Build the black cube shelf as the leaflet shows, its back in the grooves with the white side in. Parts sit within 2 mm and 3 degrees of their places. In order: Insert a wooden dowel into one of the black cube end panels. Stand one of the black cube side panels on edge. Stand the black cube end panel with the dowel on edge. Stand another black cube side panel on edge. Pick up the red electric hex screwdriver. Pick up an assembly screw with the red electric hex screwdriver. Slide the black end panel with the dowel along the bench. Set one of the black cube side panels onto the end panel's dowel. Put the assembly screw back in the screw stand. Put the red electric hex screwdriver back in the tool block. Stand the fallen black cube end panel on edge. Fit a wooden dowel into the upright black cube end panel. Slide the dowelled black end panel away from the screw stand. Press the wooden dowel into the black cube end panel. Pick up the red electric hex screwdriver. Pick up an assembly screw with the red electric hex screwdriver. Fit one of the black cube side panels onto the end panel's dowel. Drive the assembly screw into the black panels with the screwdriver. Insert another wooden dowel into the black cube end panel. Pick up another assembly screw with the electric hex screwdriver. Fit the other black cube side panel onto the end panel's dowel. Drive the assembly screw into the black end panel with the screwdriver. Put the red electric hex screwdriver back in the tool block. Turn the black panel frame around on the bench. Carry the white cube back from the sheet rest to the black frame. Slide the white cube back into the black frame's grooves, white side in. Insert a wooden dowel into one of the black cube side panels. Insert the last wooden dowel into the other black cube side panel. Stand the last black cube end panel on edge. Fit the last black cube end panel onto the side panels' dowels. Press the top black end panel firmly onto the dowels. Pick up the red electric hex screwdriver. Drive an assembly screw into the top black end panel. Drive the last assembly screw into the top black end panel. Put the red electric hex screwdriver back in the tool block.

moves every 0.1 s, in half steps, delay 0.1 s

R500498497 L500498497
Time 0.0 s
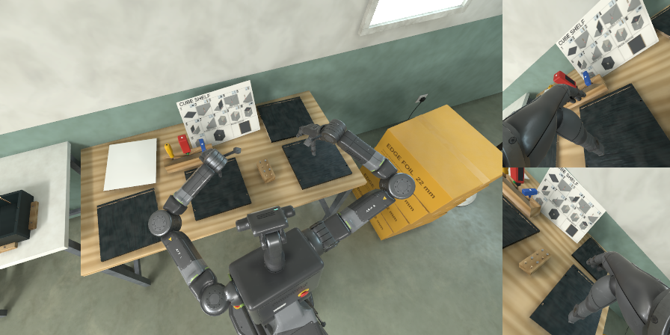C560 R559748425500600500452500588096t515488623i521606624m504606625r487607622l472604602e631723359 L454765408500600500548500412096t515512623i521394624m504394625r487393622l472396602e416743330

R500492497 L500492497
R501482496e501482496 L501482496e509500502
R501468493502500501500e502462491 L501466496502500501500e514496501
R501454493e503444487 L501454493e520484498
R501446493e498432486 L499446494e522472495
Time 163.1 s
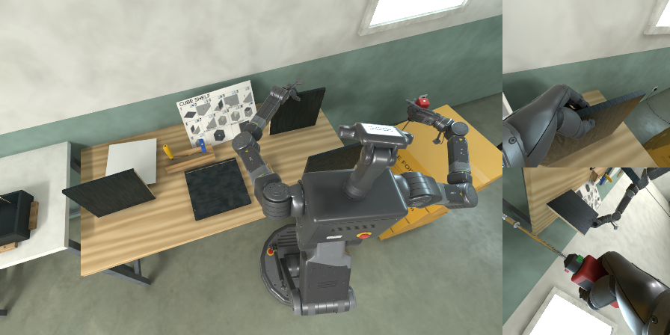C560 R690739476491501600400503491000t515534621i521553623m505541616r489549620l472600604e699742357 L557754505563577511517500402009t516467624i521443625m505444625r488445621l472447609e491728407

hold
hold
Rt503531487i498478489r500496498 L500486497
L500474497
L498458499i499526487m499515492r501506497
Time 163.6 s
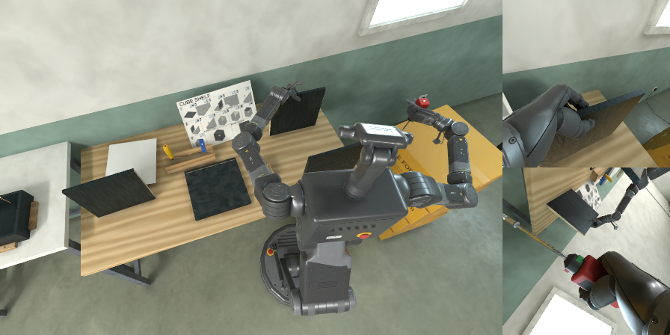C560 R690739476491501600400503491000t515534621i521553623m505541616r488549620l472600604e699742357 L557754505563577511518500402009t516467624i520443625m506444625r487445621l472447609e491728407

L498444499
L495452496
hold
L495486496
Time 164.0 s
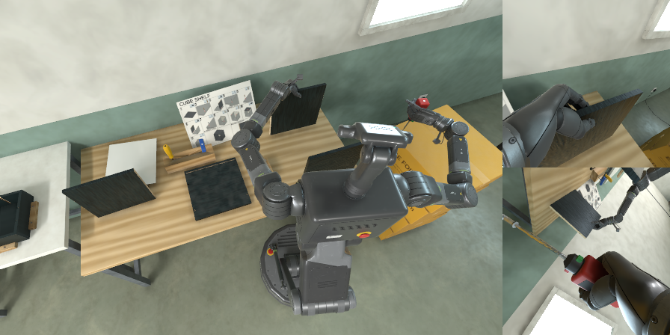C560 R690739476491501600400503491000t515533621i522552623m505541616r488548619l472600604e699742357 L557748506563577511518500402009t516467624i521443626m505444625r487446621l472448608e490725408

hold
hold
hold
hold
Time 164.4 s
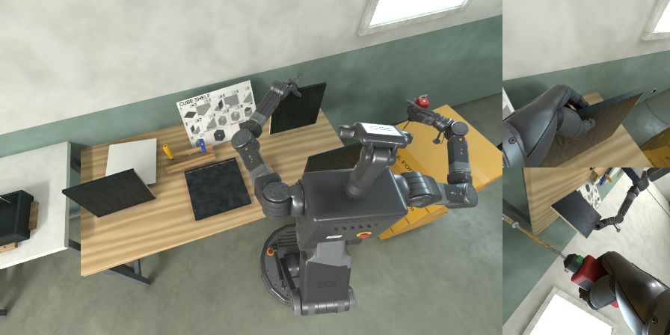C560 R690739476491501600400503491000t515533621i522552623m505541616r488548619l472600604e699742357 L557747506563577511518500402009t516467624i521443626m505444625r487446621l472448608e490725408

L499492494
Lt504456474i498527486r501505498
hold
hold
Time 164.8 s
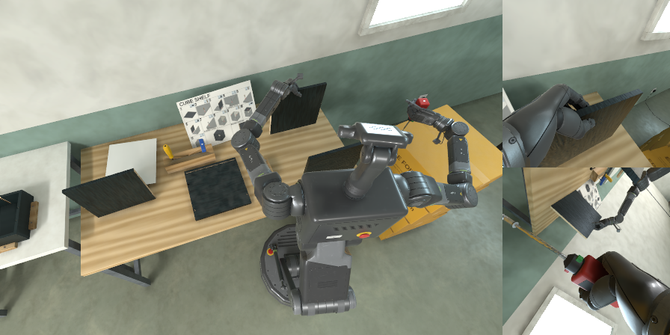C560 R690739476491501600400503491000t515533621i522552623m505541616r488548619l472600604e699742357 L557747505563577512518500402009t516467624i521443626m505444625r487446621l472448608e490725408

hold
hold
hold
hold
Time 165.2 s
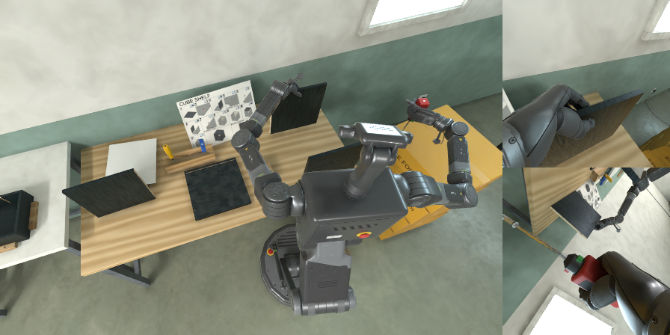C560 R690739476491501600400503491000t515533621i522552623m505541616r488548619l472600604e699742357 L557747505563577511518500402009t516467624i522443626m505444625r488446621l472448609e490725408

hold
L495474496
L495454496
L497426497
L498414496
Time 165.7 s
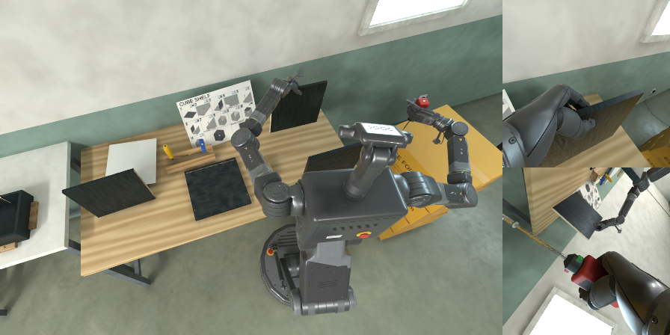C560 R690739476491501600400503491000t515533621i522552623m505541616r488548619l472600604e699742357 L557743505563577511518500402009t516467624i522443626m505444625r488446621l472448609e490723408

L498404496e506450512
L497406495t503456475m500516492l501501500e506446512
L495406496e508446512
L495408496e512452510
